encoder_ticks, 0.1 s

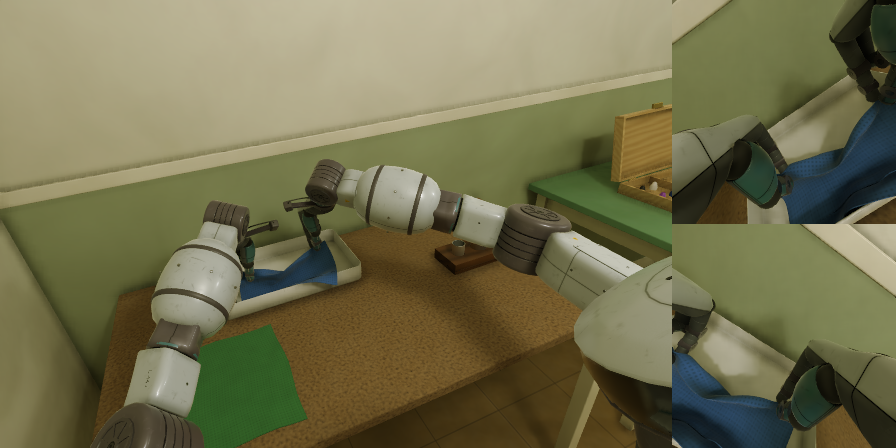R joints 125 8 -76 60 -127 77 -129, 998 92 110, -1 0 -100, 100 1 -1, 0, tips 18 45 153, 25 61 154, 9 56 78. L joints 108 38 -53 75 51 -77 28, 982 286 76, -1 -1 -100, -100 -1 1, 0, tips 22 -47 151, 25 -67 153, 9 -56 79. Torso joints 262. Base. Camera 104 299 671, 84 -26 -48, -34 -94 -8
3467,2139,1182,2728,603,2923,578,0,18,45,153,25,61,154,9,56,78,3280,2477,1448,2906,2629,1166,2370,0,22,-47,151,25,-67,153,9,-56,79,262,0,0,2048

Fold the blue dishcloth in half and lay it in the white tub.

3459,2111,1176,2655,600,2880,549,0,23,66,146,30,40,145,8,56,78,3281,2456,1446,2861,2620,1191,2352,0,22,-56,148,26,-59,150,9,-56,79,262,0,0,2048
